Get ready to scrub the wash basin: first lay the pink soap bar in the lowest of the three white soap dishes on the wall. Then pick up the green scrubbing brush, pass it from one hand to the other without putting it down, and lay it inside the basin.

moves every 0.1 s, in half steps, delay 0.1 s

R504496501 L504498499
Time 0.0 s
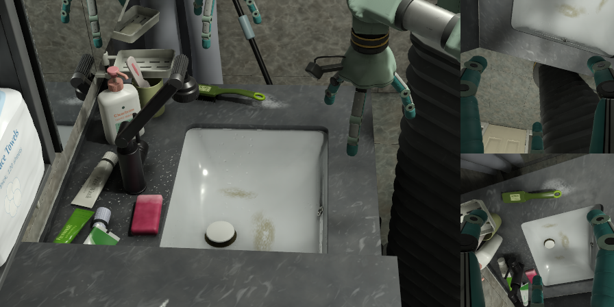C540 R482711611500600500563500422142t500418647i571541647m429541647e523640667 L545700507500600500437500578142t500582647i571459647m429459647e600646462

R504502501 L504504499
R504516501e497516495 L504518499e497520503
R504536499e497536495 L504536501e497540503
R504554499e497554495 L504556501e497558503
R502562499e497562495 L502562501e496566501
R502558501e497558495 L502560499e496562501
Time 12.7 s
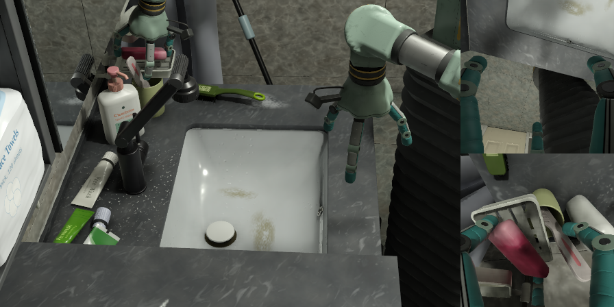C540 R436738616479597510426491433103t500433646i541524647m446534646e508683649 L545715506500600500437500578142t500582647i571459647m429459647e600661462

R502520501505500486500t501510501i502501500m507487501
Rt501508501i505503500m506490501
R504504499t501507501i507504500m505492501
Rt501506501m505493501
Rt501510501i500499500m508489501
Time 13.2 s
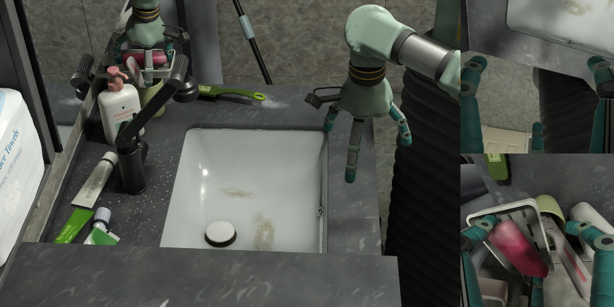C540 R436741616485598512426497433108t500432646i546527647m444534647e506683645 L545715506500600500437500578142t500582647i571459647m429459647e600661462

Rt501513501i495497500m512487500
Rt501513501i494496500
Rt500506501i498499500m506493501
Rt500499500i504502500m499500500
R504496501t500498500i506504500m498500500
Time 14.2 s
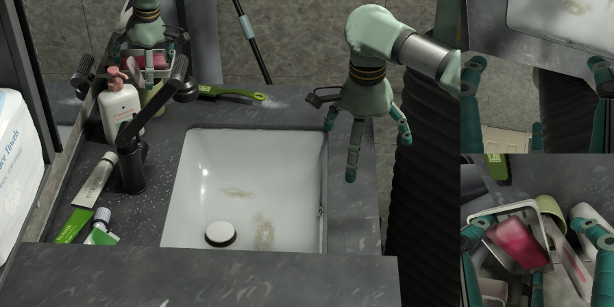C540 R436741616485598512426497433124t500427646i557532648m439537647e506683645 L545715507500600500437500578142t500582647i571459647m429459647e600661462

hold
Rt500502500
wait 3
R502486499499500504500
R504478499496500509500
R504470501496500516500
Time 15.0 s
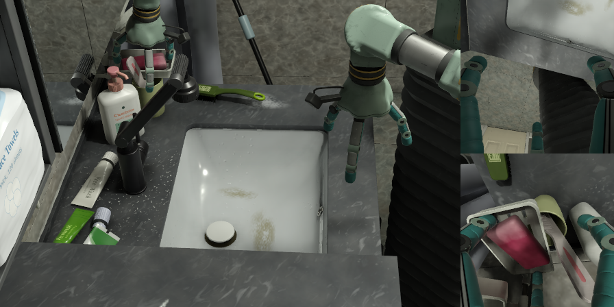C540 R436741616484598512426496433123t500430646i560534647m440535647e506683645 L545716506500600500437500578142t500582647i571459647m429459647e600661462

R507466502495500520500
R511460501495500528500
R523454500493500535500t500504500i496498500m504497500
R559454495492500533500t500512500i490494500m510493500
R595460493494498524500i490494500m510494500
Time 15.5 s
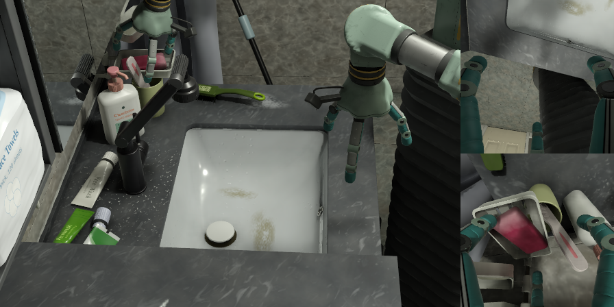C540 R438733616465593508428478434114t500435646i556532647m444532647e513682658 L545716506500600500437500578142t500582647i571459647m429459647e600661462

R618468492499490513500t500509500i490494500m511494500
R616478492502478501500t500505500i490494500m511494500
R590488495509468494500t500504500i490494500m511494500
R557496497511460487500t500505500i496498500m504497500
R534500497514458484500t500508500i496498500m504498500
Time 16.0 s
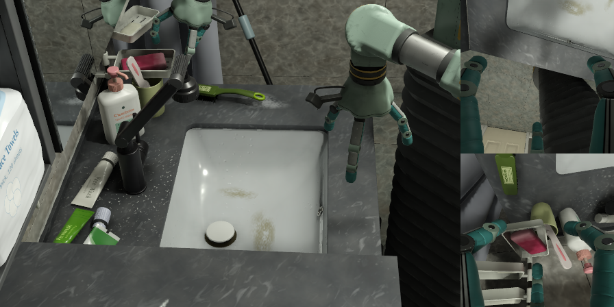C540 R458728615461592504440478423084t500446646i542524647m459524647e521681670 L545715507500600500437500578142t500582647i571459647m429459647e600661462

R524502498516456483500t500509500
R522502498516456483500t500499500i495497500m505497500
R521504501514456484500t500503500i490495499m509495499
R519506503512456484500t500502500i499499500m501499500
R518512506513456486500t500508499i496498499m504498499
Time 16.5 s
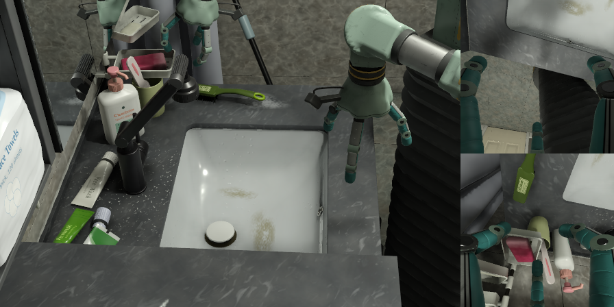C540 R462730615471596503465492407068t500453647i535520646m466520646e521681670 L545716507500600500437500578142t500582647i571459647m429459647e600661462

R517516508513454486500t500502500i504502500m495503500
R517522510512454484500
R516524512510454485500m496502501
R514528515509456485500
R513530517509456485500
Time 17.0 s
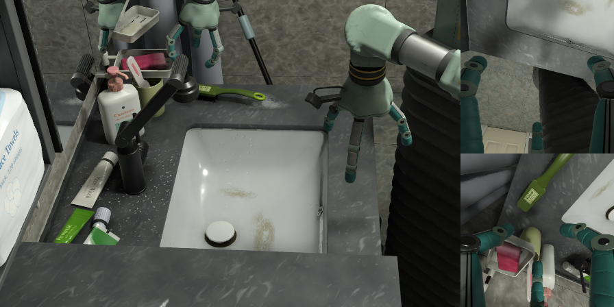C540 R465734617479598503494502400073t500455646i538522646m461522646e521682670 L545715506500600500437500578142t500582647i571459647m429459647e600661462

R513534517509456485500
R511536520509454485500
R511538520507454486500
R510540522507454486500
R510542522507454486500
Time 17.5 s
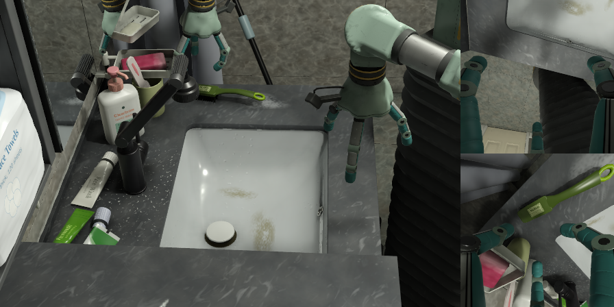C540 R467743621489599503529506405073t500455646i538522646m461522647e522683671 L545715506500600500437500578142t500582647i571459647m429459647e600661462

R510542522507454486500
R510544522506454484500
R508544523504456484500
R508542523505458486500
R507536519503466489500
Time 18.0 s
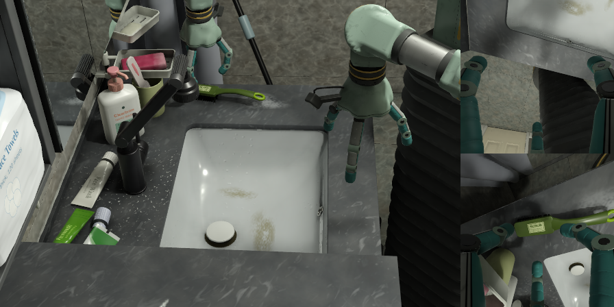C540 R469753626499600505559505419073t500455646i538522646m461522647e521685670 L545715506500600500437500578142t500582647i571459647m429459647e600661462

R506526515502474493500
R504514507501486496500
R503504503
hold
hold
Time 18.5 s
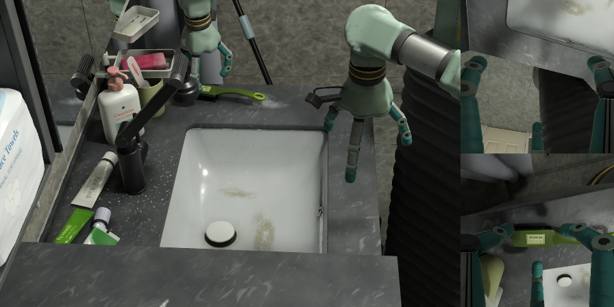C540 R469757628502600506568503427073t500455646i538522646m461522647e521685670 L545715507500600500437500578142t500582647i571459647m429459647e600661462

R502512499
R502526499
R502540499500498500500
R502542499e488508487
R502538499e491506488
R502532499e491504488
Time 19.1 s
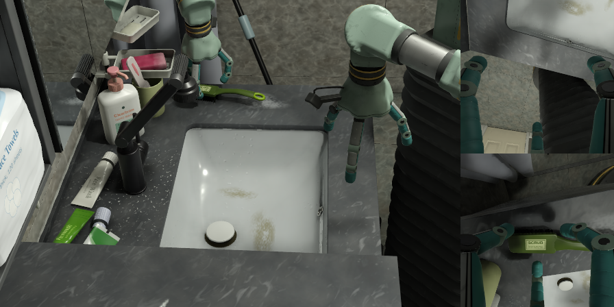C540 R469764628502600507568503427073t500455646i538522646m461522647e520687668 L545716506500600500437500578142t500582647i571459647m429459647e600661462

hold
R504508499
hold
Rt500504500i497498500m504498500
Rt500505500i496498500
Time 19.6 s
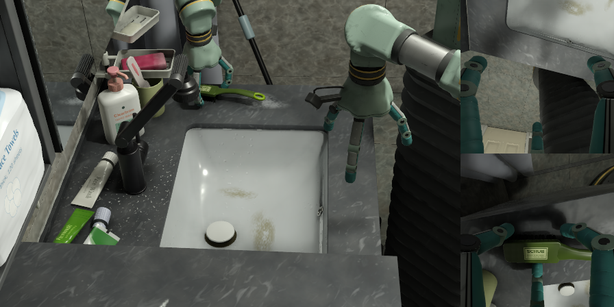C540 R469767628502600507568503427073t500455646i538522646m461522647e519687668 L545715507500600500437500578142t500582647i571459647m429459647e600661462

R502496499t500505500m505497500
Rt500505500i496498500m505497500
Rt500505500i496498500m505497500
Rt500505500i496498500m505497500
Rt500505500i496498500m505497500
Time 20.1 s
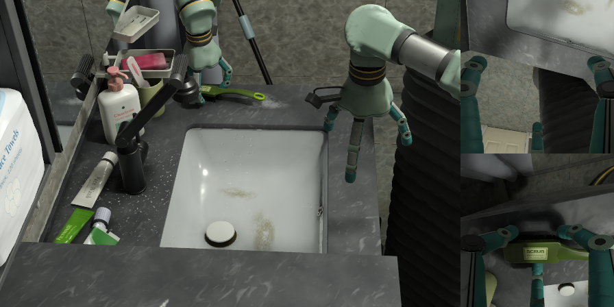C540 R469767628502600506568503427058t500463647i533519646m468518647e519687668 L545715506500600500437500578142t500582647i571459647m429459647e600661462

Rt500505500i496498500m505497500
Rt500505500i496498500m505497500
Rt500505500i496498500m505497500
Rt500505500i501500500m501500499
Rt500502499i497498499m505497498
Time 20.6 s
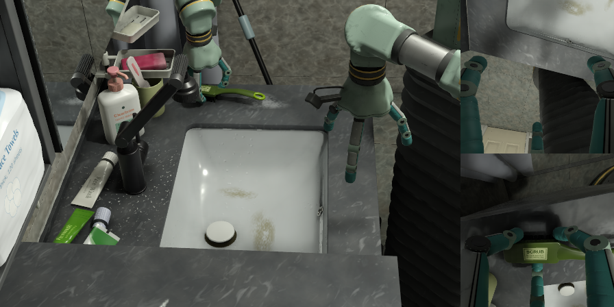C540 R469767628502600506568503427046t500470647i529517647m473515647e519687668 L545715507500600500437500578142t500582647i571459647m429459647e600661462

Rt500504498i492496497m509495496
Rt500504498i490495497m510493496
Rt500505499i492497498m510494497
Ri494499499
Rt500504499i495500499
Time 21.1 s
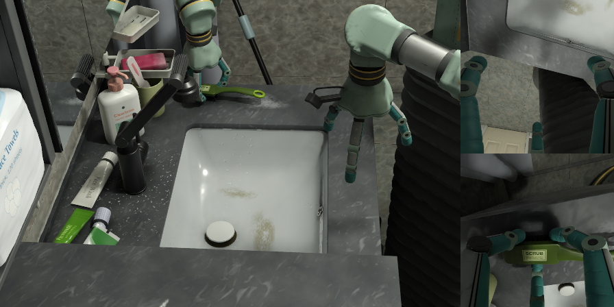C540 R469767628502600506568503427041t500473646i525513645m474515646e519687668 L545715507500600500437500578142t500582647i571459647m429459647e600661462

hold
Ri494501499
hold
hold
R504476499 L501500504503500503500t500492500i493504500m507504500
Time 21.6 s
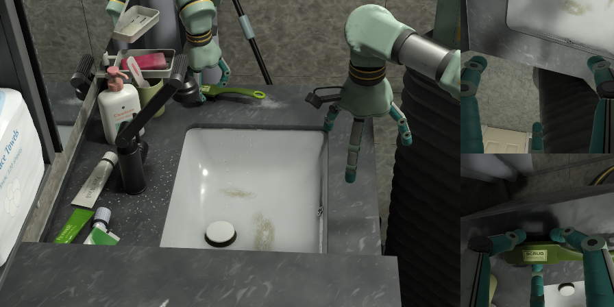C540 R469767628502600506568503427041t500473646i525514646m474515647e519687668 L545715506500600500437500578142t500582647i571459647m429459647e600661462

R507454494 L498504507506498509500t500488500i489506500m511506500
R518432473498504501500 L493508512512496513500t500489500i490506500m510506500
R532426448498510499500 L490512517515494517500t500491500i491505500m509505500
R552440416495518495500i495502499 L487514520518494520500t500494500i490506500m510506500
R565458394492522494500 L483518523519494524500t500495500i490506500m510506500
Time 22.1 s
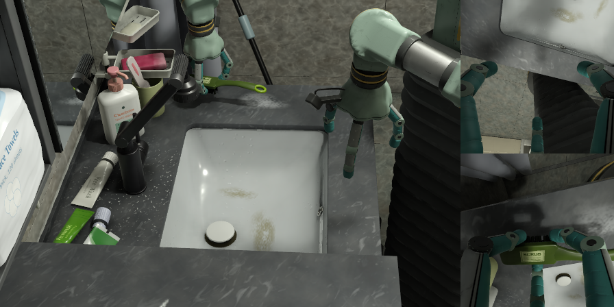C540 R473756621503600505565502424040t500474646i524514645m474515647e520685668 L543718509492599507435489576114t500566647i556468647m444468647e602667460

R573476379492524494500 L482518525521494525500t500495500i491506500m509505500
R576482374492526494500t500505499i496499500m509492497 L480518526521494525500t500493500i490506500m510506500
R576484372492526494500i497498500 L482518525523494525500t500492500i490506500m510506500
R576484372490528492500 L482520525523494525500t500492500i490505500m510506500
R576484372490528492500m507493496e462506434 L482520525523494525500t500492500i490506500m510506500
